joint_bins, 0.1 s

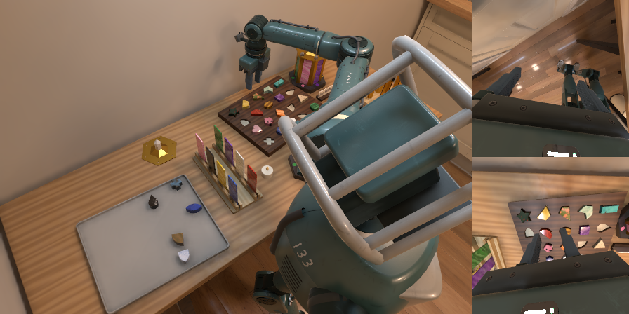R joints 79 109 -83 87 94 -86 12, 241 -660 133, 1 0 -100, -55 -83 0, 39. L joints 5 104 9 127 110 -93 37, 311 362 233, 0 0 -100, 0 -100 0, 110. Torso joints 424. Base. Camera 208 295 922, 6 -62 -78, -99 -10 0

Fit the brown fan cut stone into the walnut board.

137 128 130 146 126 119 143 90 128 128 128 128 128 128 128 255 128 128 128 128
